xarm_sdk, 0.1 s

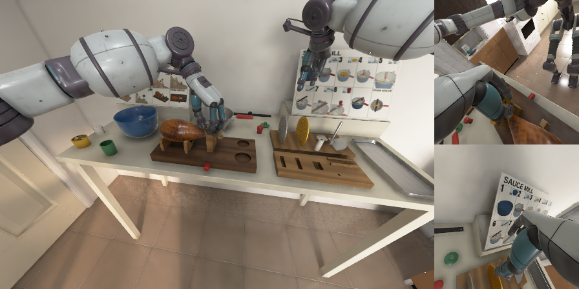R 889 -369 242, -1 -1 -100, 64 -77 1, 59, tips 21 4 153, 21 112 155, 9 54 93. L 707 31 143, 2 -1 -100, 57 82 0, 14, tips 22 -41 153, 34 -73 154, 8 -78 154. Base. Head 0 36. Camera 265 0 394, 80 0 -59, 0 -100 0
right.set_servo_cartesian([888.7, -368.5, 242.2, 179.7, 0.7, 39.5])
right.set_gripper_position(420)
right.move_thumb(21.5, 3.7, 153.4)
right.move_index(20.9, 111.7, 154.6)
right.move_middle(8.8, 54.0, 93.2)
left.set_servo_cartesian([706.8, 30.9, 143.3, -180.0, 1.2, 145.2])
left.set_gripper_position(102)
left.move_thumb(22.4, -40.5, 152.7)
left.move_index(33.9, -72.8, 154.4)
left.move_middle(8.3, -77.7, 154.1)
base.move(0.0, 0.0, 0.0)
head.move(0.0, 36.5)

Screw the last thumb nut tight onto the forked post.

right.set_servo_cartesian([888.8, -368.8, 242.0, 179.8, 0.7, 39.5])
right.set_gripper_position(419)
right.move_thumb(21.5, 4.0, 153.4)
right.move_index(21.0, 111.9, 154.6)
right.move_middle(8.8, 53.9, 92.5)
left.set_servo_cartesian([708.5, 29.1, 143.3, -180.2, 0.1, 115.1])
left.set_gripper_position(4)
left.move_thumb(22.2, -51.0, 149.8)
left.move_index(32.6, -66.8, 152.5)
left.move_middle(8.2, -72.2, 152.0)
base.move(0.1, 0.0, 0.0)
